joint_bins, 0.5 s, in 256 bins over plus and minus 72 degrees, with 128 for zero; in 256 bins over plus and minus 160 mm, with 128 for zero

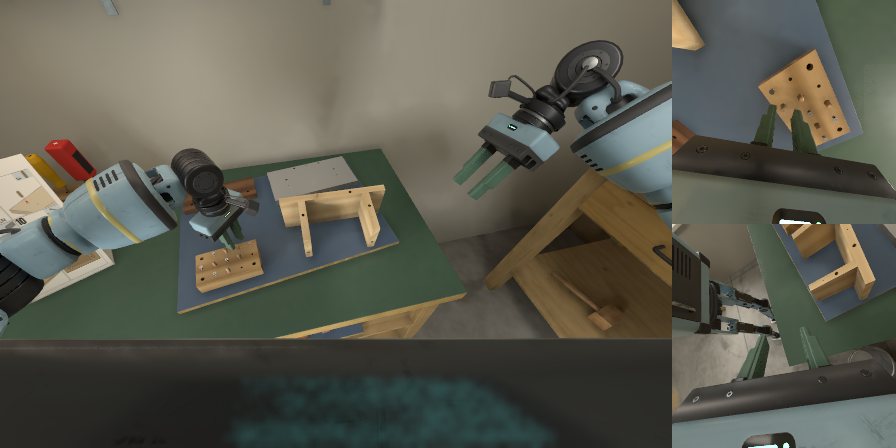R joints 76 48 -49 87 -69 103 -50, 450 -246 275, -24 56 -79, 97 11 -21, 45. L joints 69 44 -68 98 70 -92 -66, 463 251 84, 1 -1 -100, -91 41 -1, 22. Torso joints 513. Base. Head 0 50. Camera 95 0 583, 64 0 -77, 0 -100 0

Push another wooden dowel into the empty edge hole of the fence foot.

128 128 128 128 128 128 128 103 127 128 127 127 127 129 128 51 128 128 128 128 128 128
